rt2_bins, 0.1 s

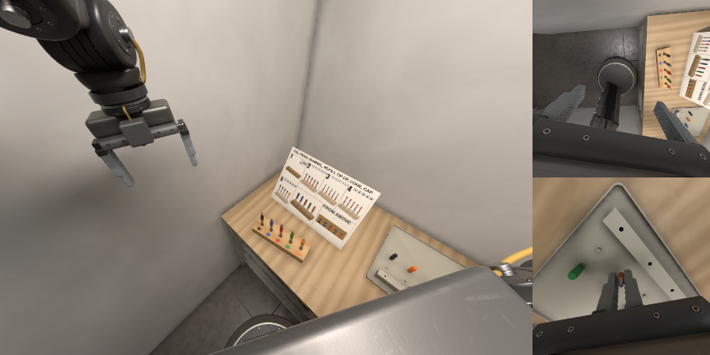R 37 -669 60, 0 -1 -100, -5 100 -1, 11. L 430 119 543, -8 -2 -100, 25 -97 0, 110. Base. Camera 128 -20 788, 67 -17 -72, -24 -97 0

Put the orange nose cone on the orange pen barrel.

0 142 141 131 128 128 145 236 128 128 128 128 128 128 0 128 128 128
